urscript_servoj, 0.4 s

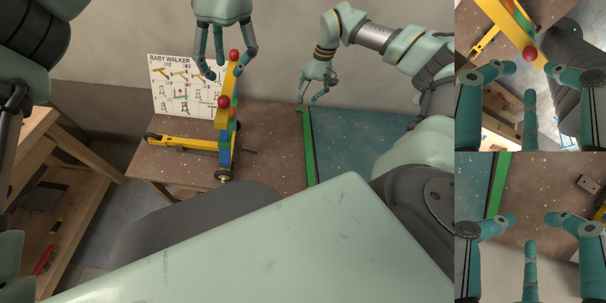R joints 88 68 -92 83 -124 110 109, 463 -503 283, -9 1 -100, 64 77 -5, 42, tips 0 -29 147, 26 14 146, -25 15 146. L joints 107 -11 -68 76 159 -144 -160, 399 -142 529, 0 -1 -100, -64 -77 0, 42, tips 0 29 146, 25 -14 147, -25 -15 147. Torso joints 482. Base. Camera 90 -29 742, 48 -19 -86, -37 -93 0
servoj([1.5396, 1.1906, -1.6113, 1.4483, -2.1639, 1.9268, 1.8964]) # right
rq_move(179) # right
set_thumb([0.000, -0.029, 0.147]) # right
set_index([0.026, 0.014, 0.146]) # right
set_middle([-0.025, 0.015, 0.146]) # right
servoj([1.8658, -0.1863, -1.1915, 1.3350, 2.7810, -2.5100, -2.7986]) # left
rq_move(180) # left
set_thumb([0.000, 0.029, 0.146]) # left
set_index([0.025, -0.014, 0.147]) # left
set_middle([-0.025, -0.015, 0.147]) # left
set_torso([0.482])
set_base([0.000, 0.000, 0.0000])

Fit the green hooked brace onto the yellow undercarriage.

servoj([1.1973, 1.3107, -1.5692, 1.4586, -2.0372, 1.4261, 1.8740]) # right
set_middle([-0.026, 0.016, 0.146]) # right
servoj([1.8650, -0.1860, -1.1917, 1.3337, 2.7810, -2.5110, -2.7997]) # left
rq_move(181) # left
set_base([0.000, 0.000, 0.0004])
